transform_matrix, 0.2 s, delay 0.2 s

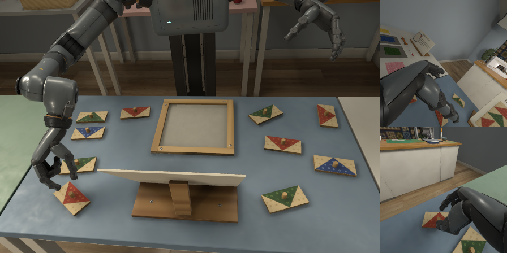R 695 -338 65, 40 35 -85, 53 -84 -10, 14, tips 17 25 124, 25 68 125, 6 44 75, -13 40 66. L 461 312 270, 74 -50 -46, -52 -85 9, 96, tips 17 13 122, 29 -106 124, 6 -107 125, -18 -107 121. Camera 1103 20 620, -72 -4 -69, 1 100 -7
right matrix: 0.747 0.534 0.396 0.695 0.415 -0.840 0.348 -0.338 0.518 -0.096 -0.850 0.065; gripper: 0.014; thumb: 0.017 0.025 0.124; index: 0.025 0.068 0.125; middle: 0.006 0.044 0.075; ring: -0.013 0.040 0.066
left matrix: 0.436 -0.518 0.736 0.461 -0.173 -0.851 -0.496 0.312 0.883 0.089 -0.461 0.270; gripper: 0.096; thumb: 0.017 0.013 0.122; index: 0.029 -0.106 0.124; middle: 0.006 -0.107 0.125; ring: -0.018 -0.107 0.121

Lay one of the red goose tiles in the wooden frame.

right matrix: 0.756 0.525 0.391 0.701 0.418 -0.846 0.330 -0.338 0.504 -0.086 -0.859 0.042; gripper: 0.015; thumb: 0.017 0.024 0.124; index: 0.026 0.068 0.125; ring: -0.013 0.040 0.067
left matrix: 0.436 -0.519 0.736 0.460 -0.173 -0.850 -0.497 0.312 0.883 0.089 -0.460 0.270
